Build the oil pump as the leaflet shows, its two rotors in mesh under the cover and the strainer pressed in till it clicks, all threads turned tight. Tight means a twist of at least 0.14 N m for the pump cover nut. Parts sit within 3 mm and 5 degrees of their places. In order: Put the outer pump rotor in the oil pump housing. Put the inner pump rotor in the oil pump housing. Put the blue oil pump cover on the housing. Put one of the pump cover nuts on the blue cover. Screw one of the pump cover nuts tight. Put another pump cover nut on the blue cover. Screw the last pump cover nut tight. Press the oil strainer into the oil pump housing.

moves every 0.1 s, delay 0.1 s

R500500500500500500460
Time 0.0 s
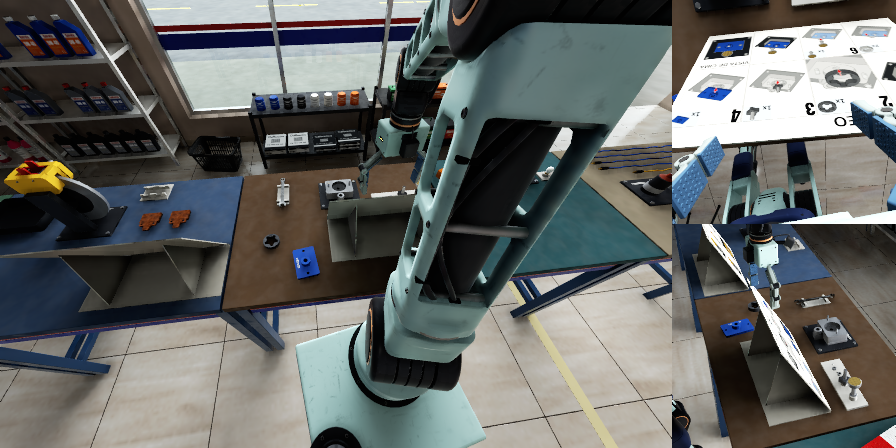C553 R538611366500600501596500528138e528502288

R499492500500500500460
R498479501500500500460
R487478505500499500500
R471489509
R459504513500498500500
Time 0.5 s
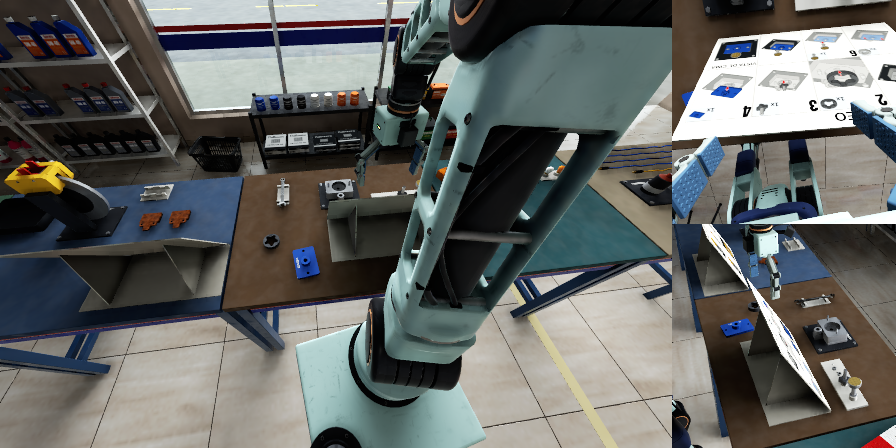C553 R534603368500600501596500528138e527501286

R454517513500497500460
R454523510500497500460
R452525506500497500467
R451525502
R452524498500498501500
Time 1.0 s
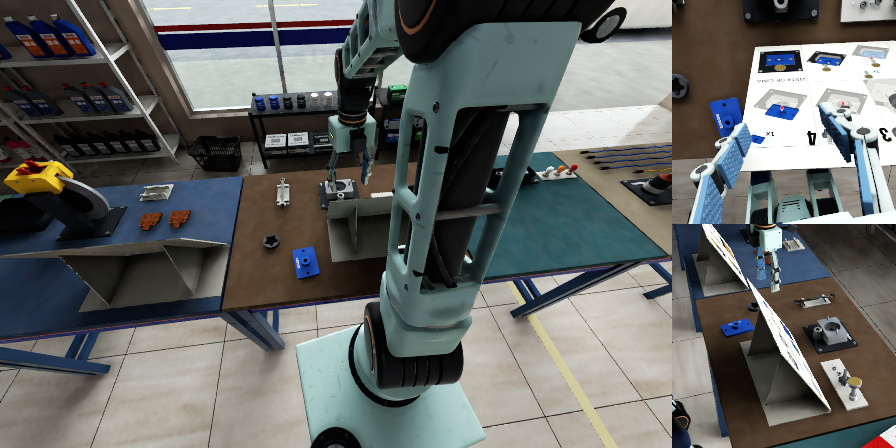C553 R508614373501600500594499533078e523504295

R452524496500497501500
R453525496500497501500
R452525495500497501500
R453524495
R453524495501498500500
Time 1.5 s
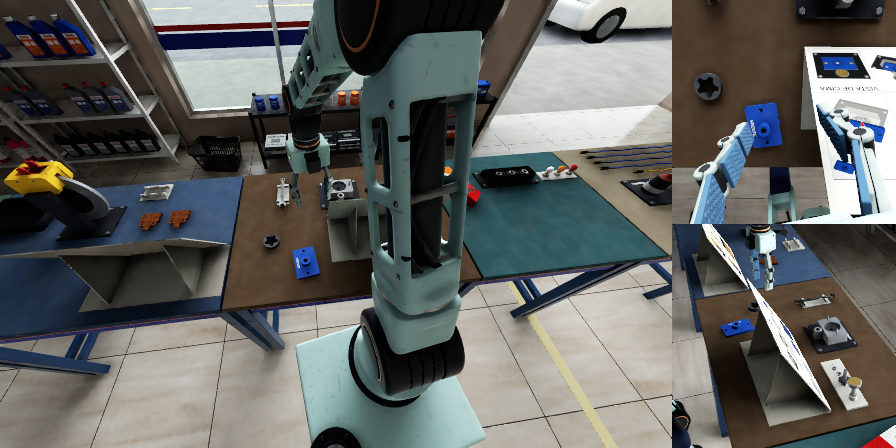C553 R482627371500600500593500537078e514509305

R452525496501497500500
R452524495500497501500
R453524495500497501500
R455525496
R458527496500498501500
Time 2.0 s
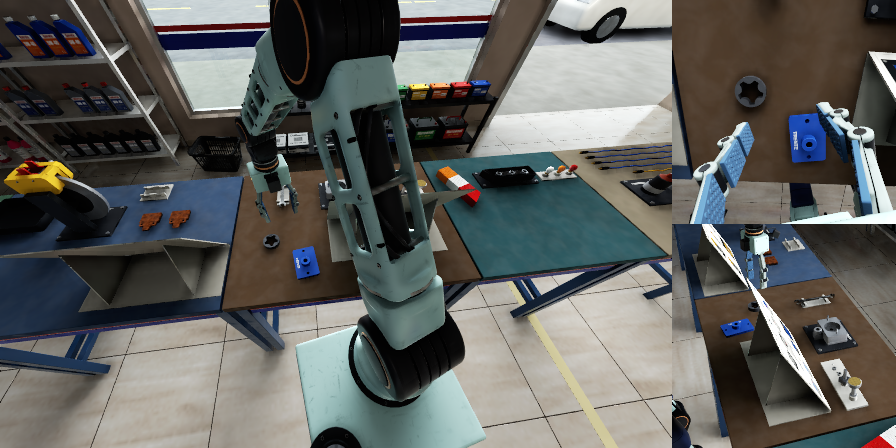C553 R455641369501600500591499542078e501517314

R467529497
R479531498501499501500
R490530499501499501500
R497526499
R500516500
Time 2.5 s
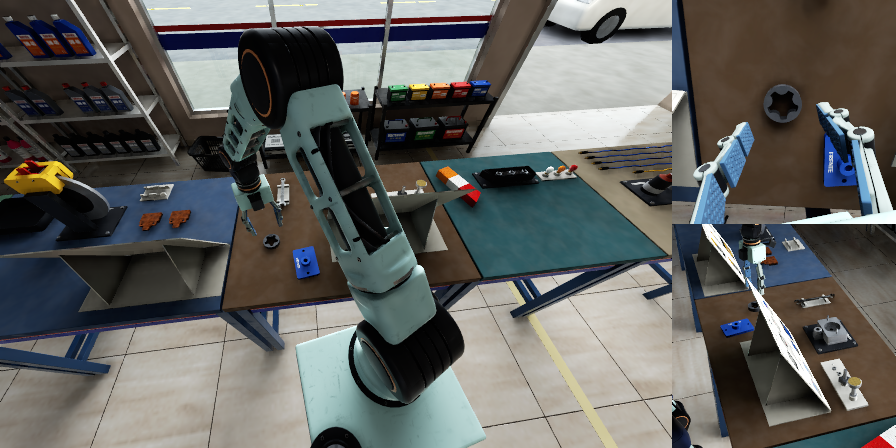C553 R442657368500600500590500544078e489528321

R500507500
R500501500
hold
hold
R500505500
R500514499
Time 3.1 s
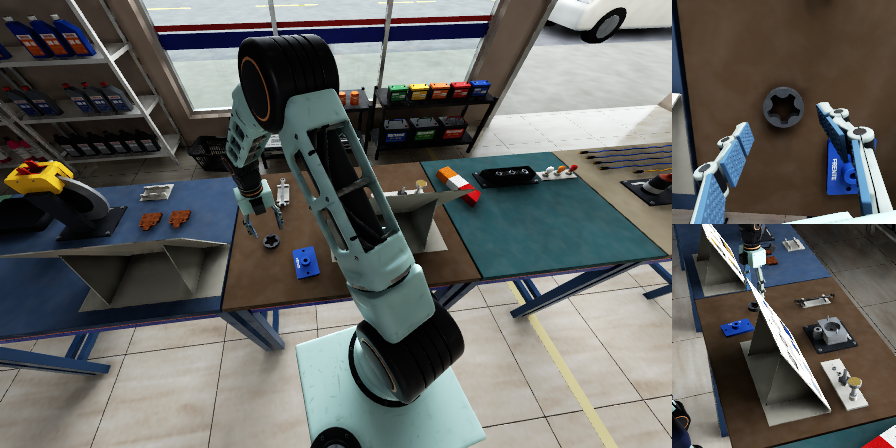C553 R442660368500600500590500544078e488531323

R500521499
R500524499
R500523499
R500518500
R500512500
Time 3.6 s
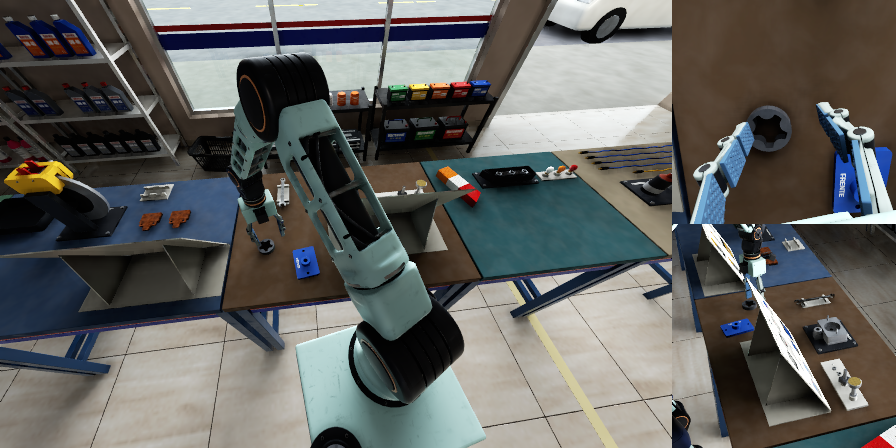C553 R442671368500600500590500544078e485536326

hold
hold
R501494500
R500484499
R496475494
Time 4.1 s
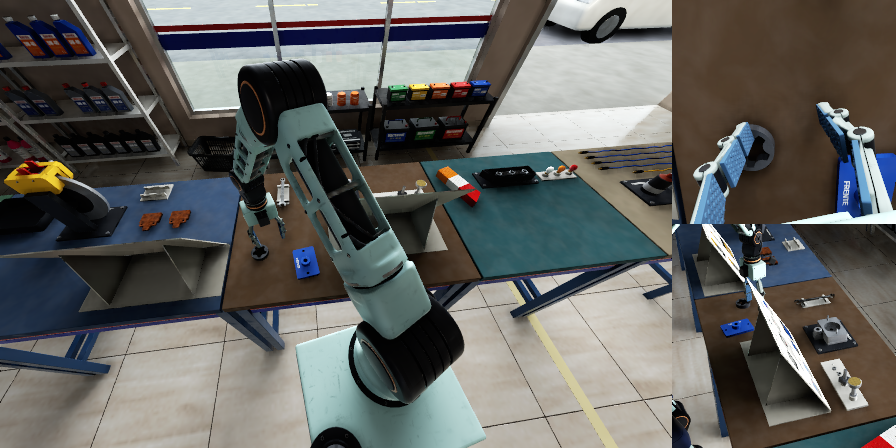C553 R442672368499600500590500544078e485537327

R491473488
R485482480
R482494475
R488506481
R494511492
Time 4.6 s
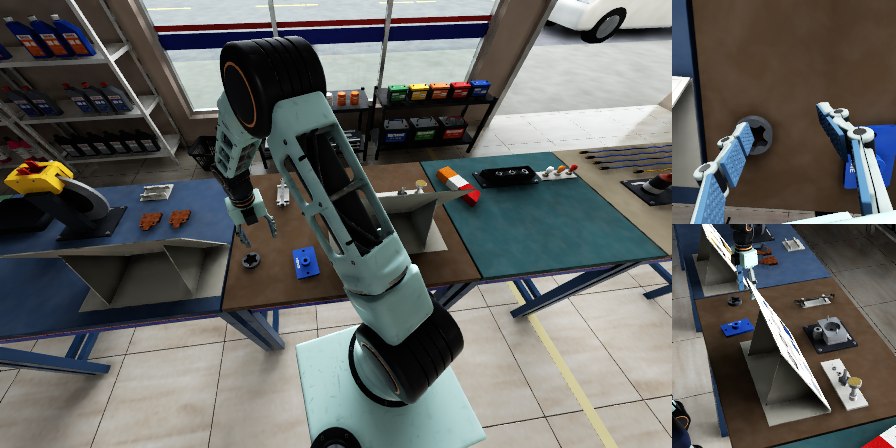C553 R436663360500600500590500544078e483530319

R498509498
hold
hold
hold
R498492497500498500500
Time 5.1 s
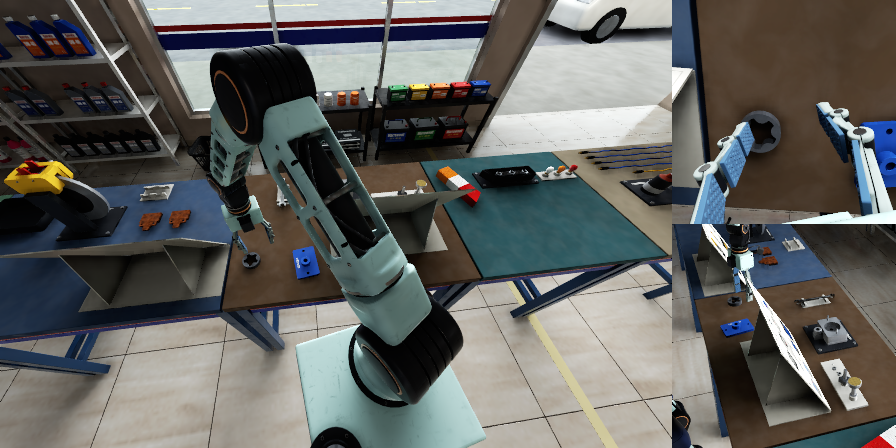C553 R435666357500600500590500544078e481532319

R494486492500496500500
R488489483500491500500
R483499477500487499500
R486508482500490499500
R493512490499495500500
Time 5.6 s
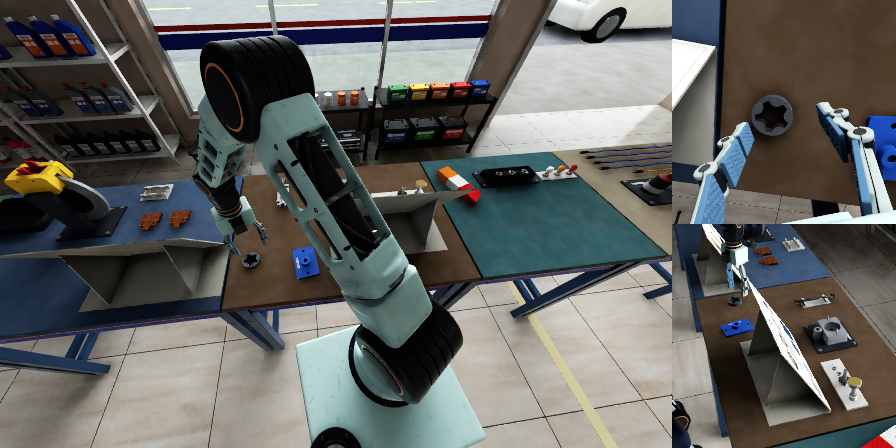C553 R430662351500600500584500555078e480530316

R498509497
hold
hold
hold
R500509500
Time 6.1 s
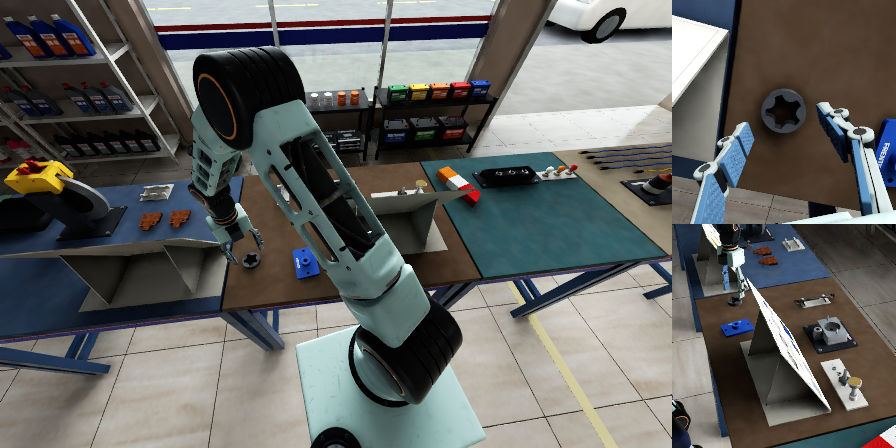C553 R428665348500600499581500558078e478532316

R500519500
R500521500
R500517500
R500509499
hold
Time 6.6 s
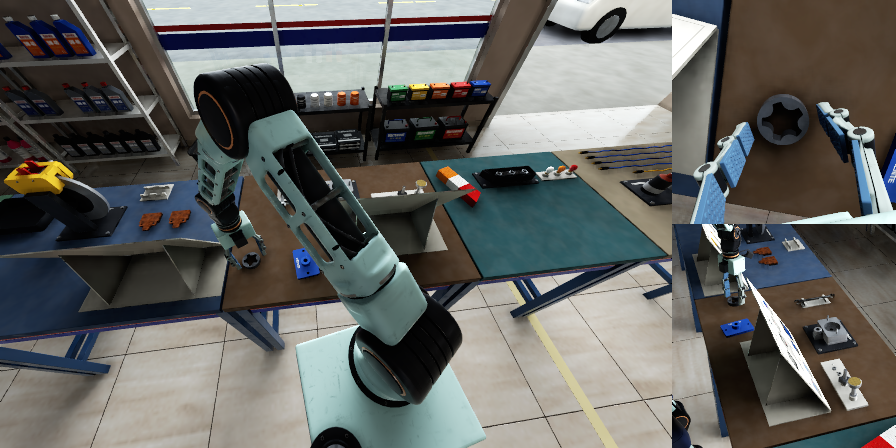C553 R428674348501600499581500558078e475536319

R500500500
hold
R500500500500499500460
R500500500500499500460
R500500500500500500460
R500500500500501500460
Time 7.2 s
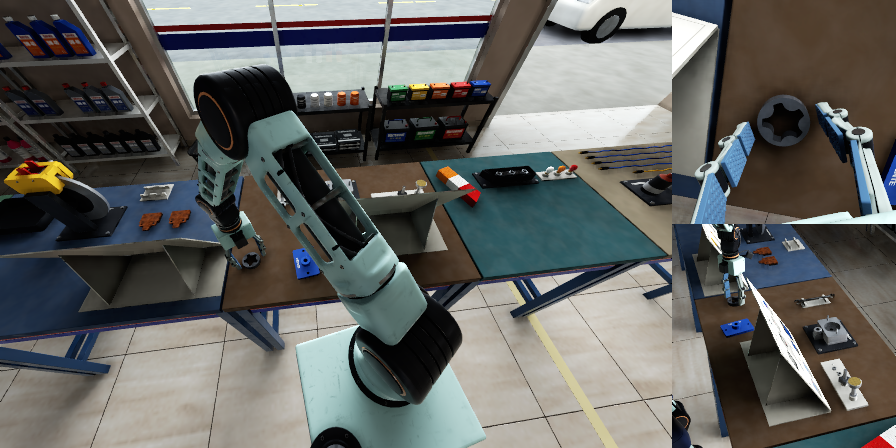C553 R428674348500600500581500559072e475537319

R500500500500500500460
R500500500500500500490
R500498500500500500490
R502487502500500500490
R505476506500499500500
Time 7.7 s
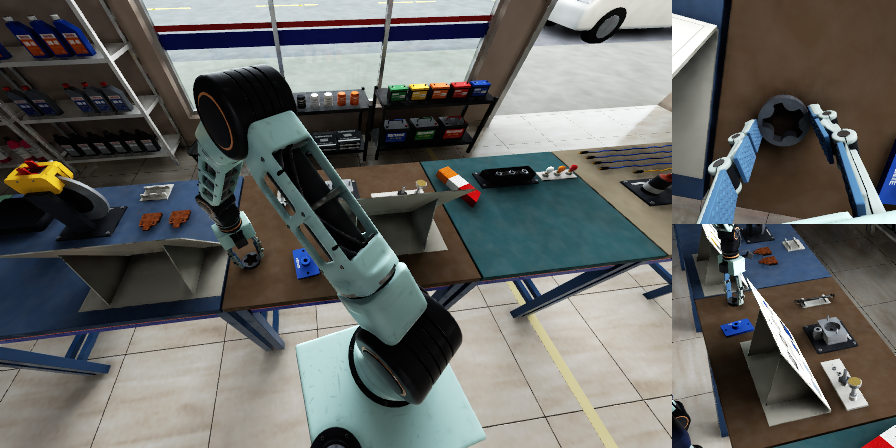C553 R428674348500600500581500559058e475537319

R514472516500498500500
R525475526500496500500
R532482535500495500500e531491515
R535489538500495500500e530497518
R536492540500495500500e527500517
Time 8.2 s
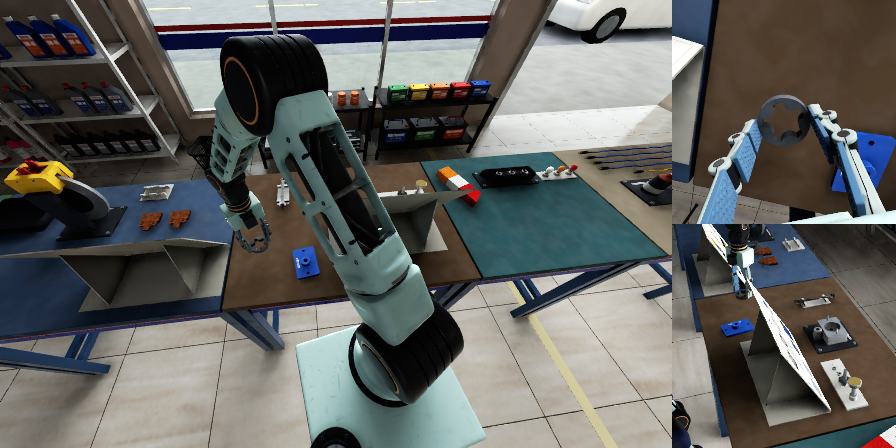C553 R438662359500600500578500563058e486530321

R535493539500494500500e525501515
R536492540500494500500e524502515
R536493539500495500500
R536493539500495500500
R536493539501495500500
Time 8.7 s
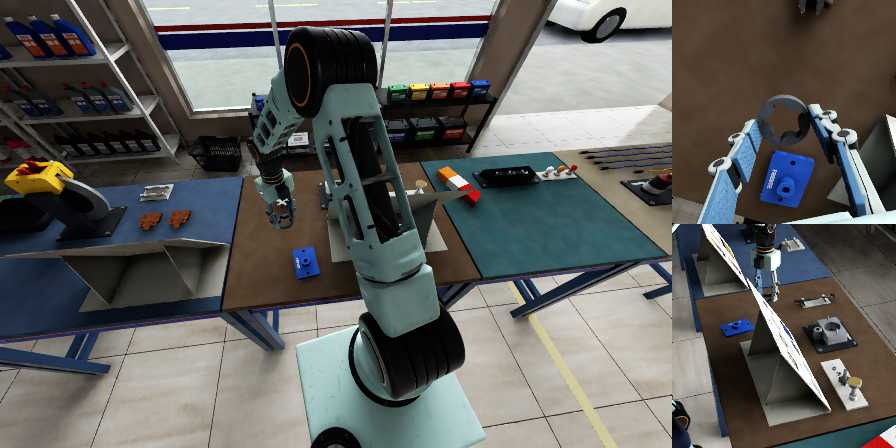C553 R458658380500600499571500571058e501531330

R536492540501494500500
R536492540501494500500
R537492540500495500500
R536492540500495500500
R536493539501494500500
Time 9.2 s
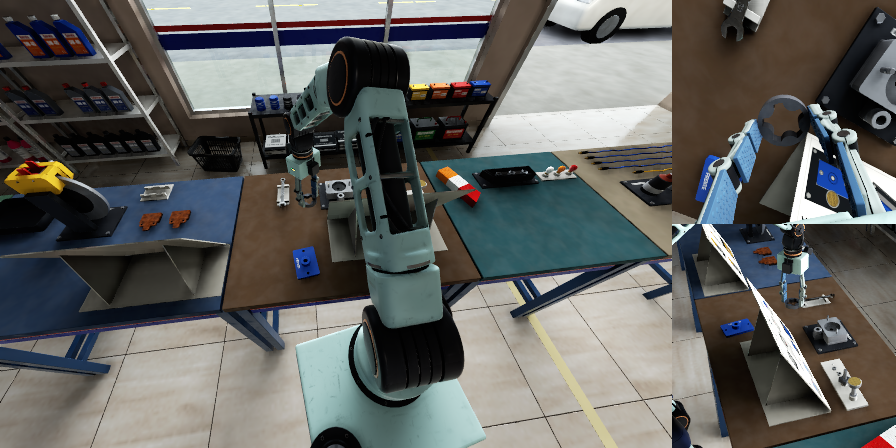C553 R479653402500600499563501578058e513536337

R536493538501494500500
R536493540501495500500
R534495538501495500500
R531504533501496500500
R524514525501497500500
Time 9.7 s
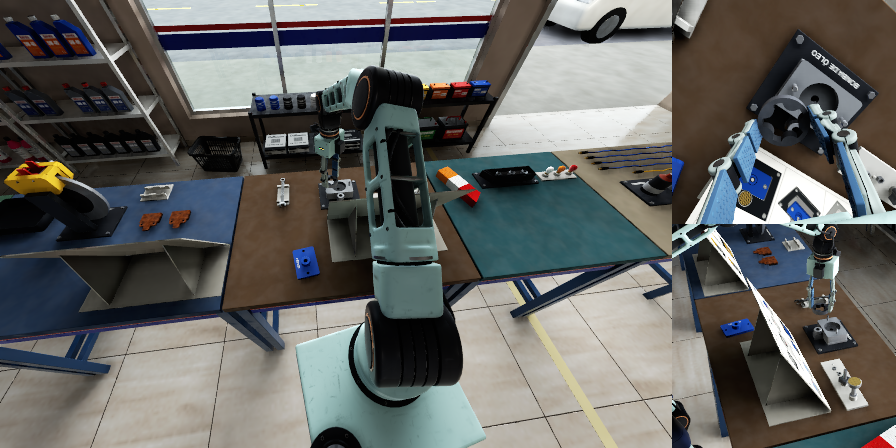C553 R499650423500600499554501584058e523548345

R514520516
R506519507501499499500
R501511502
hold
R500500500
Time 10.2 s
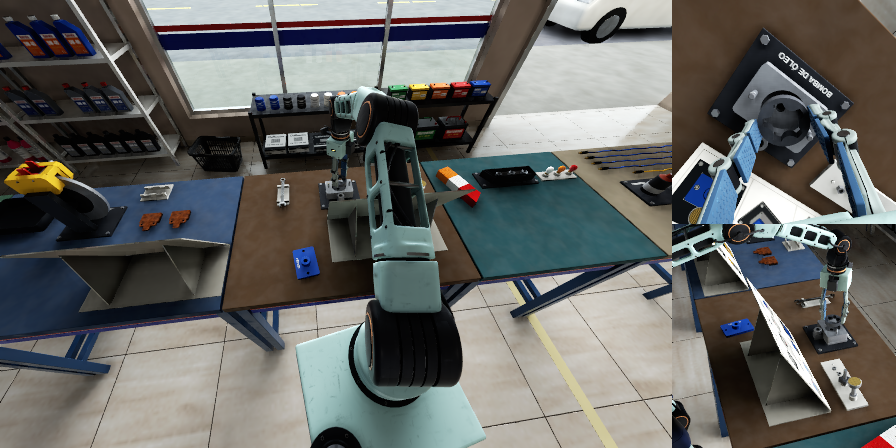C553 R506658431500600500551500586058e525559350

hold
hold
R499503499
R499506499
R499508499500499500500
R500508499
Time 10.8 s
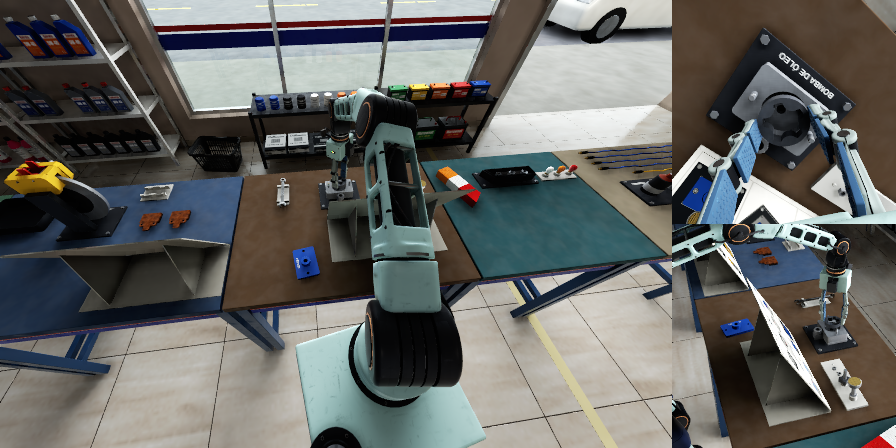C553 R506660431500600500551500586058e524559351

R500508499
R500508500
R500507500
R500506500
R500504500
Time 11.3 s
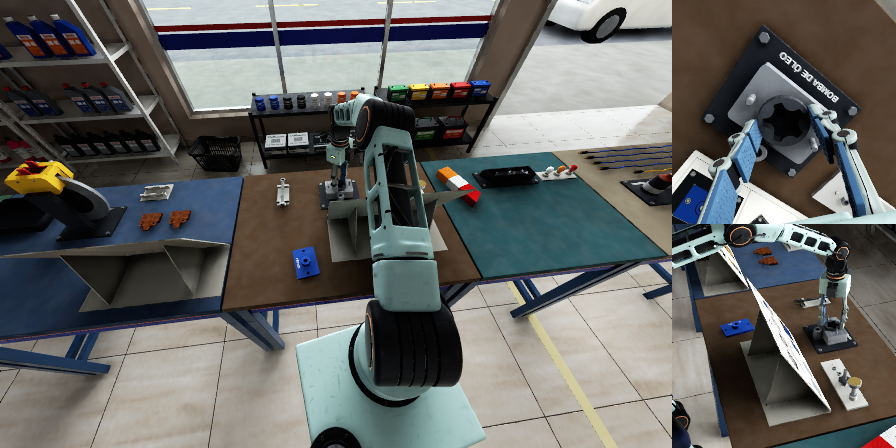C553 R506664430500600500550500587058e524561351

hold
hold
R500501500499500501510
hold
hold
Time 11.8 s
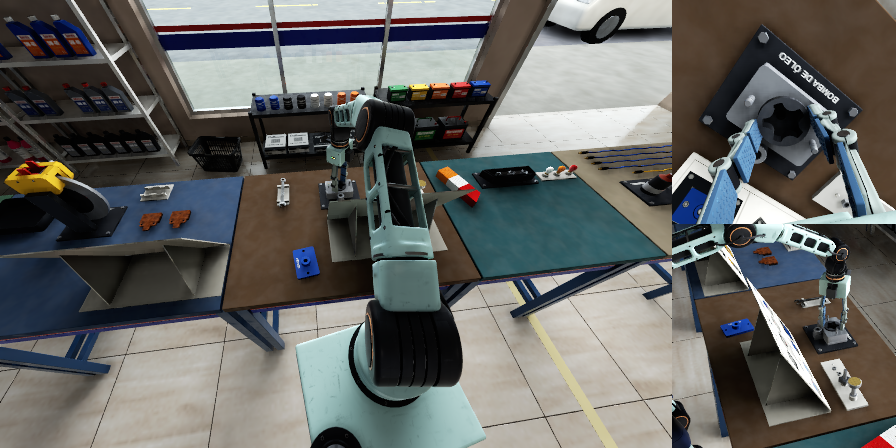C553 R506665431500600500550500587058e524562352

hold
R501494500
R503482500
R513473499
R528472497
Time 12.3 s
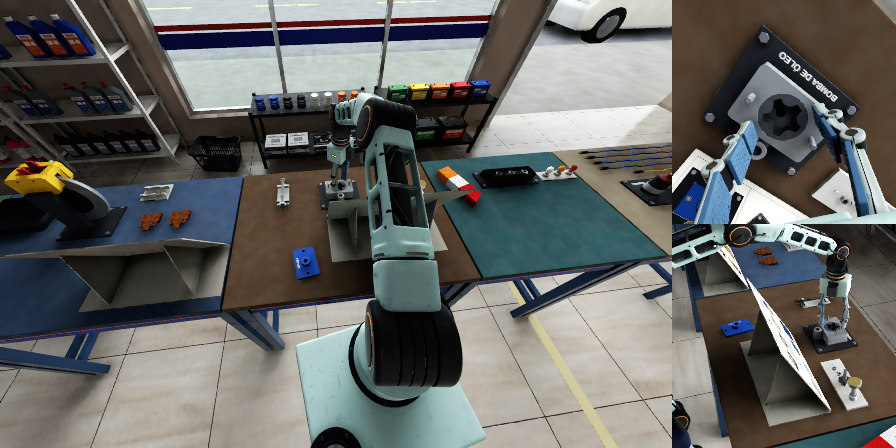C553 R506662430500600500550500587068e525560351

R541478496500500500500
R549486495
R553492494
R554493495
R553493495
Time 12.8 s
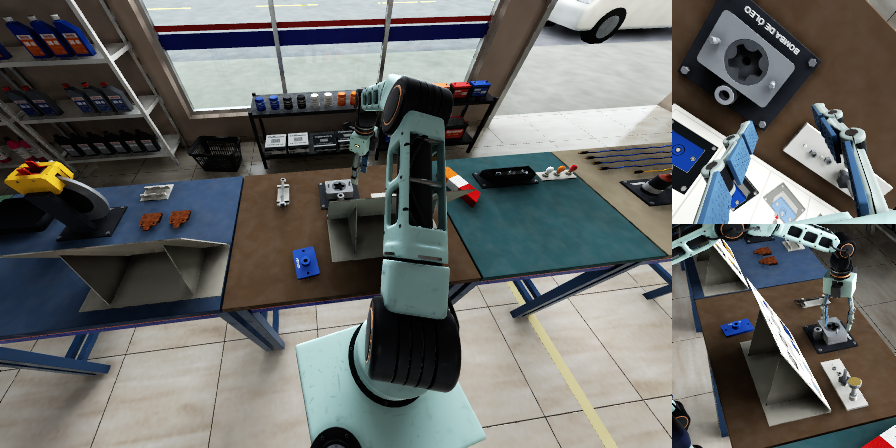C553 R529651428500600500550500587068e537550346

R553493495
R553494495
R552493495
R549499494
R543508496
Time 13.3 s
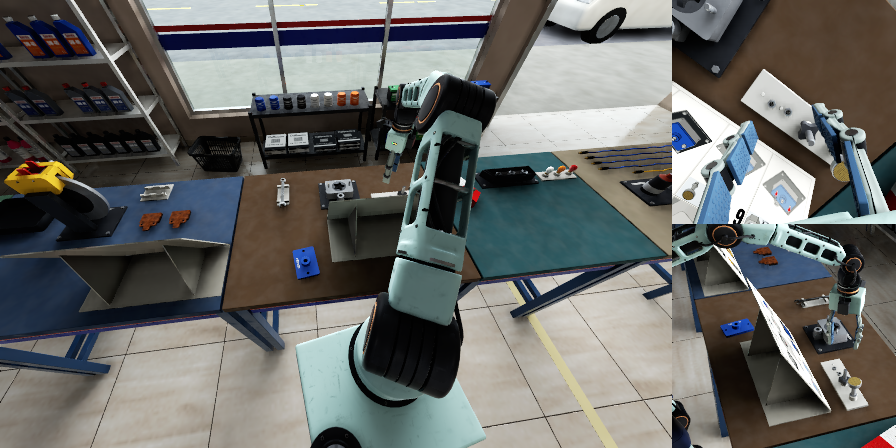C553 R558647425500600500550500587068e551549342

R531517497
R515521499
R505518499
hold
hold
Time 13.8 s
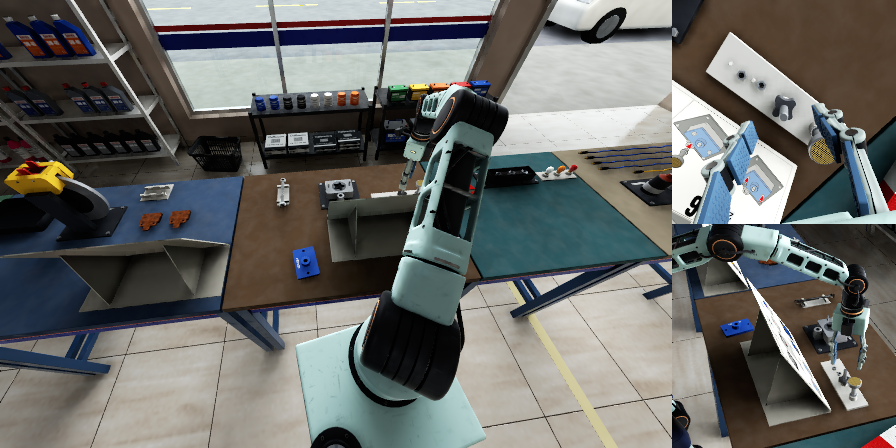C553 R572656423500600499550501587068e558555342

hold
hold
R500510500500500500463
R500520500
R499523500
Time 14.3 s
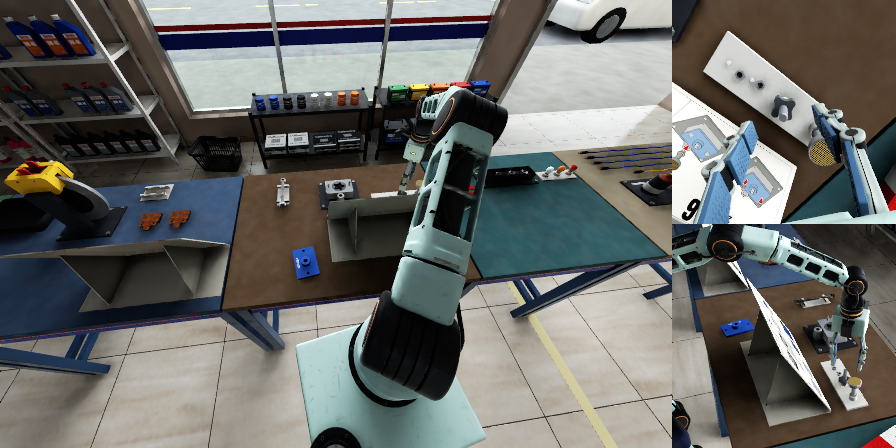C553 R572657423500600500550500587067e558556343

R499518500
R500510500
hold
hold
hold
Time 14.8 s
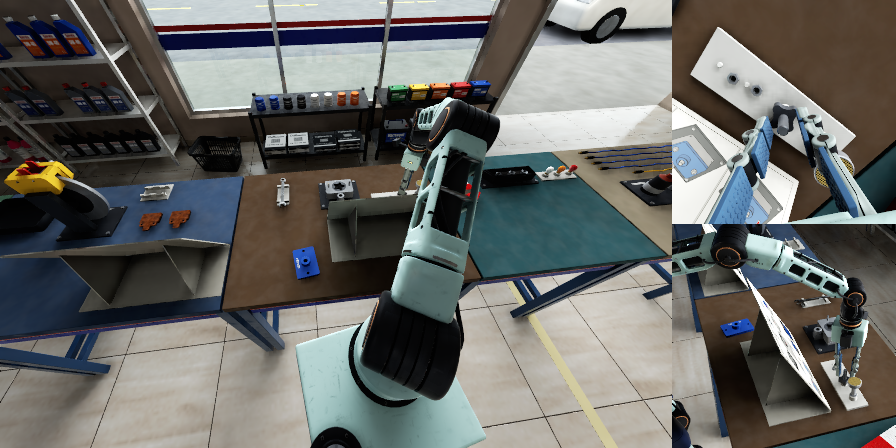C553 R572665423500600500550500587031e558560344

R500500499500500500469
hold
R500500500
hold
hold
hold
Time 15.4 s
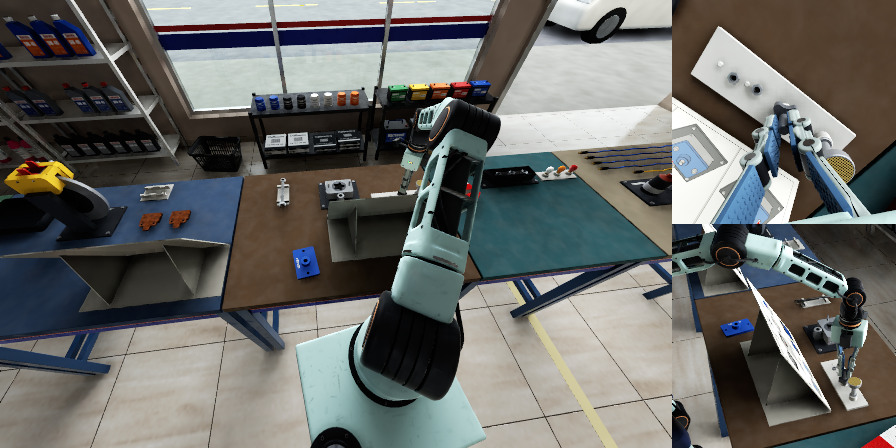C553 R572665423500600500550500587011e558560344

R500494500
R499482500
R493472501500501500500e499486494
R483467502500503500500
R471473503500506500500
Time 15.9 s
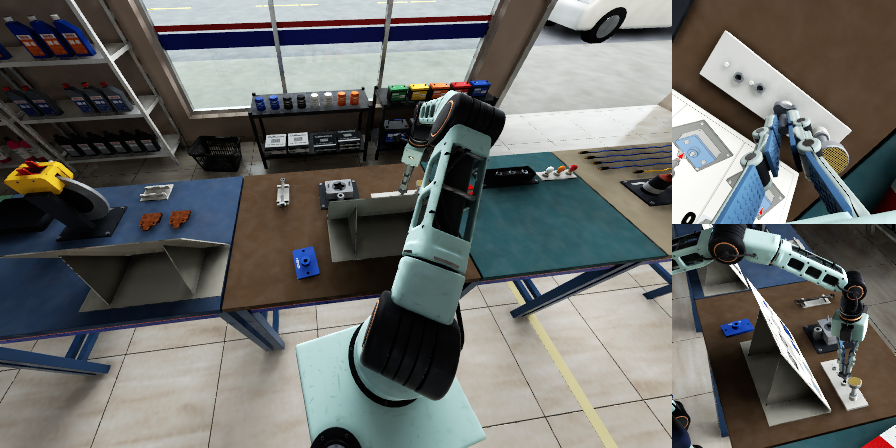C553 R571658423500600500551500586011e558556343

R458483505500508500500
R452491505499509500500
R450494505499509500500
R450495505500509500500
R451495505500509500500
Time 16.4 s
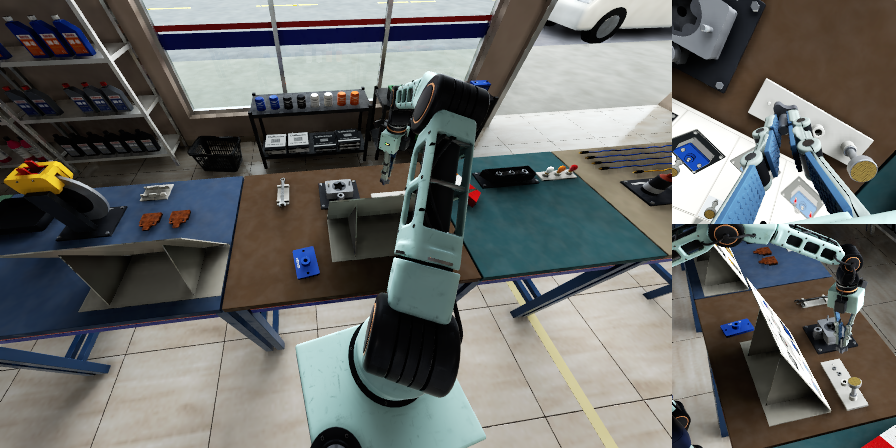C553 R549649426500600500563500578011e546549343

R450494505500509500500
R450495505500509501500
R451495505500509501500
R452496505500509500500
R457502504500508500500
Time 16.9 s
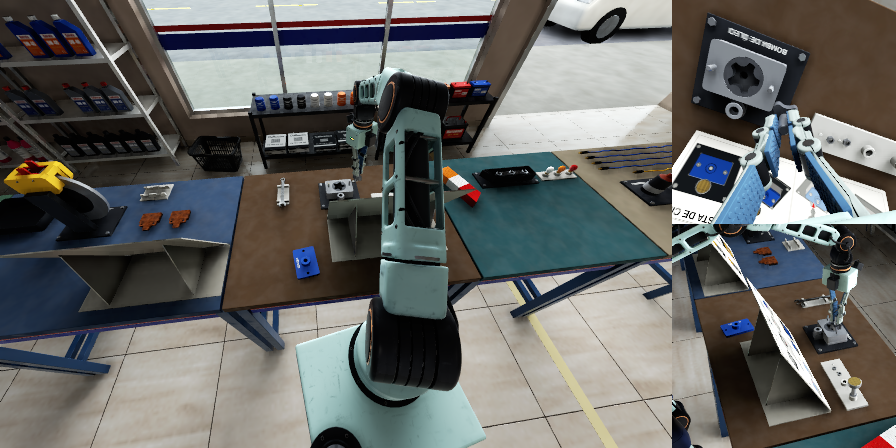C553 R521646429500600500576500566011e531549346

R465512503500507500500
R477519503
R489521501501502500500
R497514501
R499506499
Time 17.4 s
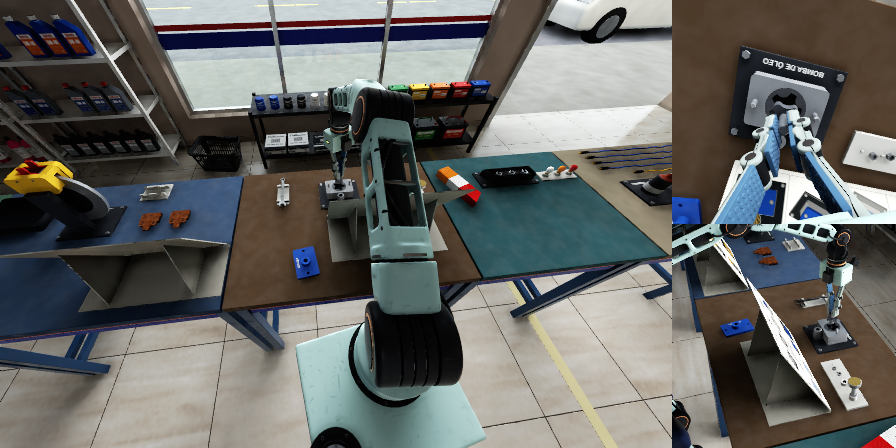C553 R505653430500600500582500557011e522555349

hold
R500499500
hold
R500502500
R500505499
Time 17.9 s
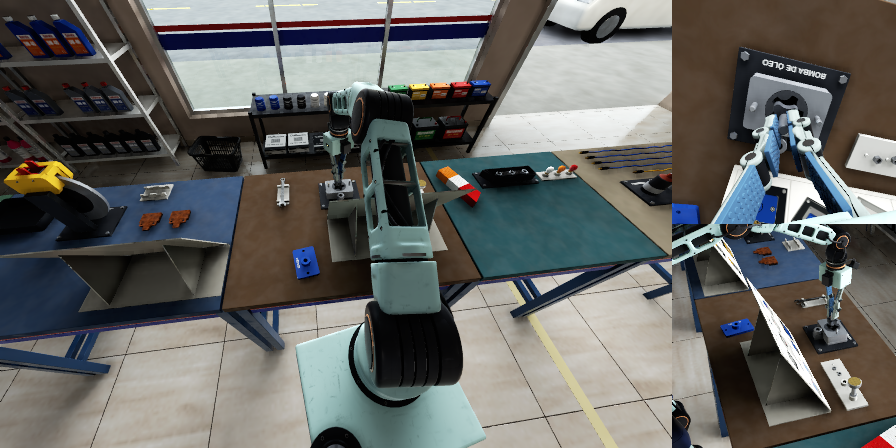C553 R505655431500600500582500557011e522556349

R500508499
R500508500
R500508500
R500508500
R500508499
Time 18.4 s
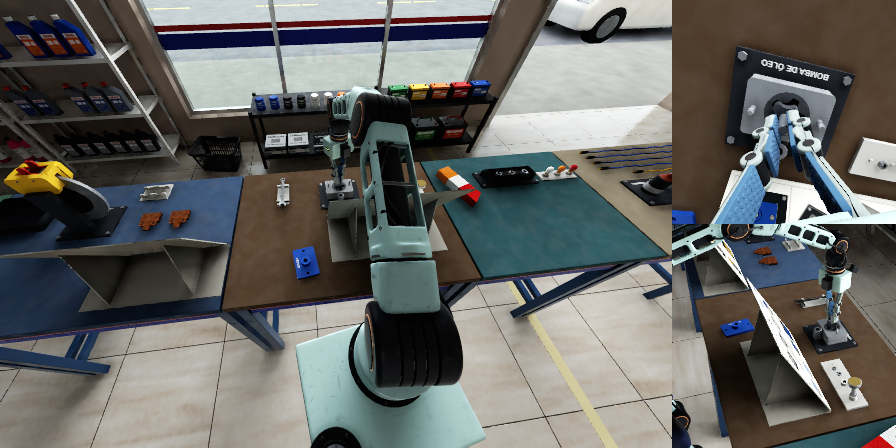C553 R505659430500600500582500557011e522558350

R500508500
R500506500
hold
hold
R500500500500500500539
hold
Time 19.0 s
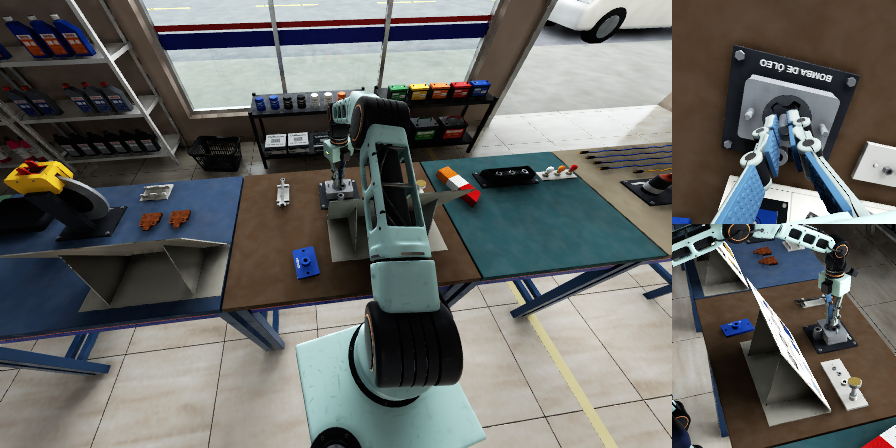C553 R505662430500600500582500557011e521559351

hold
hold
hold
hold
R500498500
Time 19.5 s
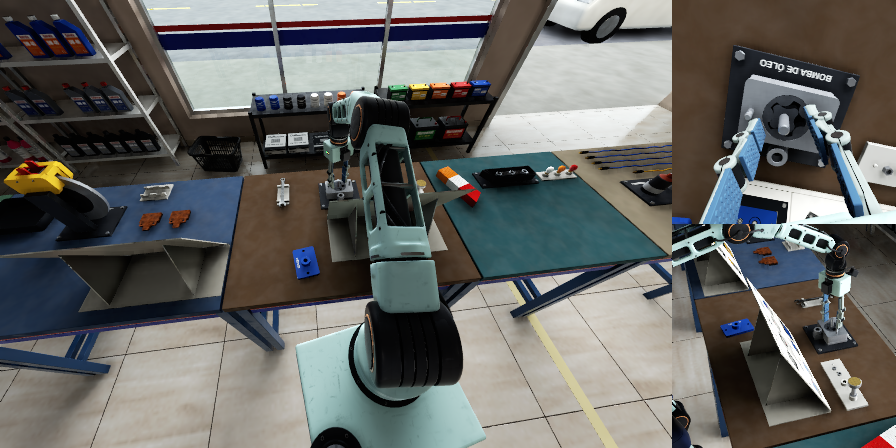C553 R505662430500600500582500557050e521559351

R500487500
R499476499
R494468491
R487469482
R477480471
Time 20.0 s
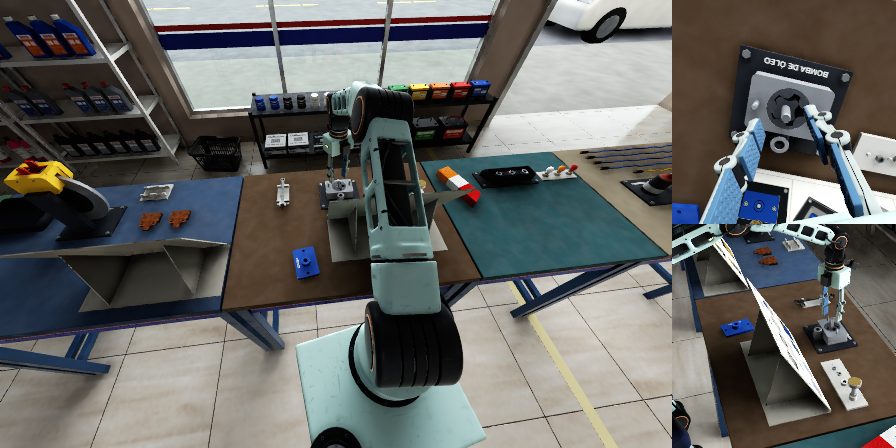C553 R503653429500600500582500557050e521553348

R471495462499499500500
R469502458
R469503458
R470504457
R472505455
